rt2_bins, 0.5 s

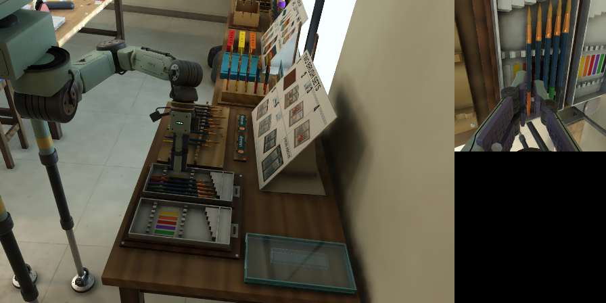R 541 21 859, 0 -43 -90, 1 -90 43, 8. Base. Camera 661 -756 1517, 1 79 -61, 99 6 10

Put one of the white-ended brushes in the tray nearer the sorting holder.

0 128 205 135 166 129 127 236 128 128 128
